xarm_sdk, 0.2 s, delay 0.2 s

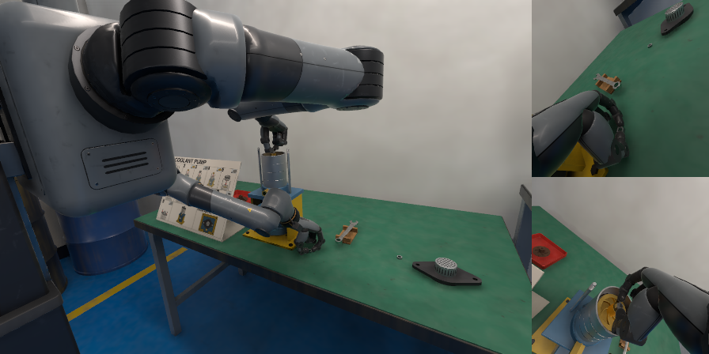R 575 9 304, 0 -2 -100, 100 3 0, 3, tips 17 33 107, 25 60 108, 6 45 65, -13 42 57. L 522 -147 -1, 1 1 -100, -94 34 -1, 1, tips 18 -33 107, 25 -56 109, 6 -45 63, -14 -42 57. Base. Camera -94 -499 456, 74 61 -27, 62 -78 -8
right.set_servo_cartesian([574.9, 8.8, 303.8, -179.9, 1.0, 92.0])
right.set_gripper_position(30)
right.move_thumb(17.4, 32.8, 107.1)
right.move_index(25.2, 60.4, 108.1)
right.move_middle(5.6, 44.9, 64.6)
right.move_ring(-13.5, 42.3, 56.9)
left.set_servo_cartesian([522.3, -146.7, -1.1, -179.6, 0.7, -109.6])
left.set_gripper_position(12)
left.move_thumb(17.7, -32.6, 107.1)
left.move_index(24.8, -56.3, 108.7)
left.move_middle(5.6, -44.7, 63.5)
left.move_ring(-13.5, -42.3, 56.7)
base.move(0.0, 0.0, 0.0)

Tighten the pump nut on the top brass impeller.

right.set_servo_cartesian([578.2, 10.4, 302.9, -179.4, 0.3, 141.6])
right.set_gripper_position(22)
right.move_thumb(16.8, 33.7, 107.0)
right.move_index(25.0, 60.6, 108.1)
right.move_middle(5.6, 44.9, 65.0)
right.move_ring(-13.5, 42.3, 56.8)
left.set_servo_cartesian([522.8, -146.9, -2.9, -179.7, 0.6, -109.6])
left.set_gripper_position(0)
left.move_thumb(18.6, -39.5, 104.7)
left.move_index(23.8, -48.7, 104.6)
left.move_middle(5.6, -44.7, 63.4)
left.move_ring(-13.3, -41.6, 57.0)
